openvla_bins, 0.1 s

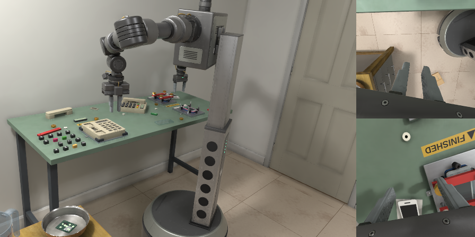R 7 -218 2303, -10 93 34, -77 14 -62, 76. L -283 -43 1338, -10 93 35, 86 -10 50, 23. Base. Camera 692, 10 -93 -35

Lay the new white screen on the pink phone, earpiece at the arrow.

120 123 148 127 130 129 177 128 128 128 128 128 128 53 128 128 128
